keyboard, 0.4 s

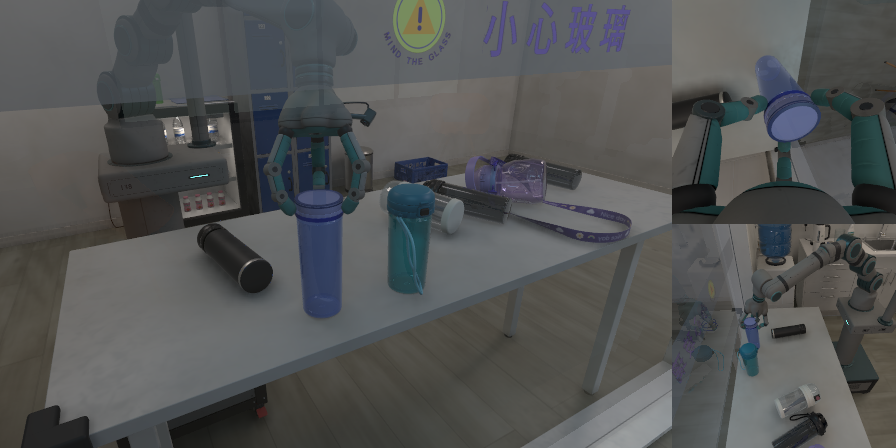R -33 232 625, 1 95 -30, 2 -30 -95, 73, tips 0 -36 178, 45 26 180, -43 25 180. Camera 434, -1 40 92, 100 2 0

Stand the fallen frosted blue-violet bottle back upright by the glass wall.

> d1 x15
